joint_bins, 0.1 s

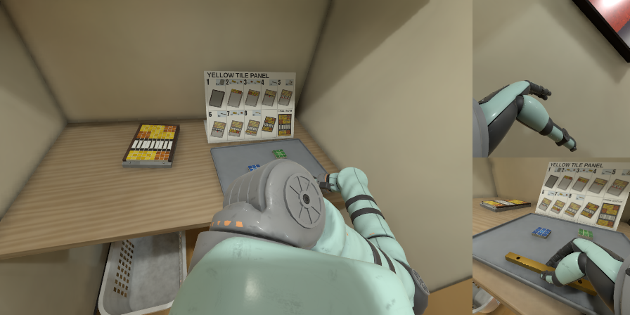R joints -53 4 71 94 128 -80 -1, -79 -566 858, 55 30 -78, 48 -88 0, 2, tips 13 29 104, 13 50 105, 5 37 60. L joints -31 20 -2 130 34 19 58, 347 286 990, 79 -59 17, -55 -80 -25, 81, tips 13 10 103, 18 -89 104, 3 -89 105. Torso joints 266. Base. Head -78 41. Camera 58 -83 1401, 9 -74 -67, -97 -21 10

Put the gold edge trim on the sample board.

125 128 128 133 129 129 132 0 128 129 128 128 128 128 128 128 128 128 128 128 128 128 128 128 255 128 128 128 128 128 128 128 128 128 128 128 128 128 128 128
